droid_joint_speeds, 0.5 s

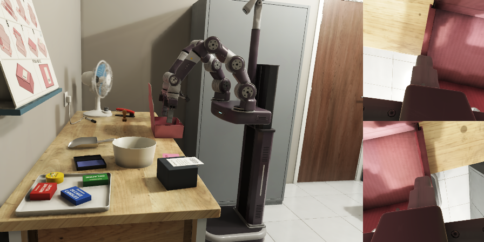R joints -19 33 6 103 -13 35 32, 468 -77 961, 9 -11 -99, -3 -99 11, 0. L joints -10 26 17 101 -13 32 19, 472 140 959, 11 10 -99, -4 -99 -10, 0. Torso joints 720. Base. Camera 756 1656 1281, -22 -95 -20, -97 22 6

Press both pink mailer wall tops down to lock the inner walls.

[0.00, 0.04, 0.02, -0.01, -0.02, -0.05, 0.02, 1.00, 0.00, 0.04, 0.03, -0.01, -0.02, -0.06, 0.03, 1.00, 0.000, 0.000, 0.000, 0.000]
